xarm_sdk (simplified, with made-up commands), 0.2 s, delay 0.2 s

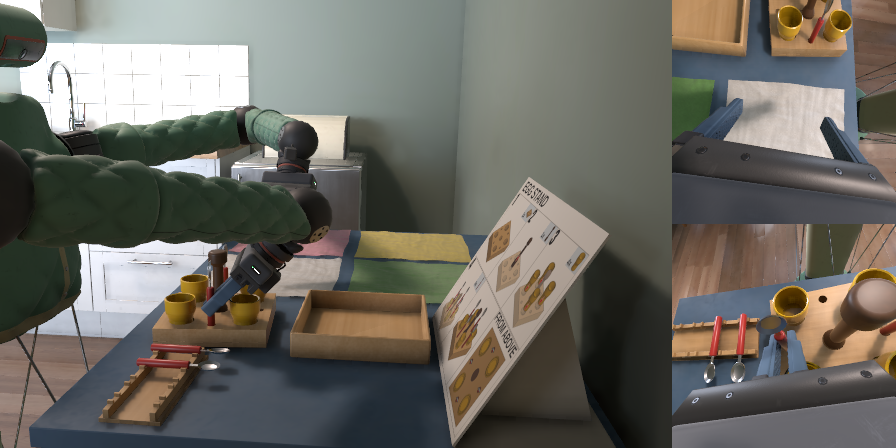R 579 -147 65, -68 -18 -71, -25 97 0, 11. L 592 182 119, -2 -57 -82, -100 4 0, 109. Base. Camera 976 -1058 419, -20 95 -22, 98 21 2
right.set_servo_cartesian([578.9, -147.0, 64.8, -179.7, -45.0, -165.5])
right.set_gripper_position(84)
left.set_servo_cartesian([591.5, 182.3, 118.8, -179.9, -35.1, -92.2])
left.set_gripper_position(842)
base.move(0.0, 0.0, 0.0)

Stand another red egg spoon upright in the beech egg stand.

right.set_servo_cartesian([578.6, -146.8, 64.6, -179.7, -45.0, -165.5])
right.set_gripper_position(161)
left.set_servo_cartesian([591.7, 182.2, 118.7, -179.9, -35.1, -92.2])
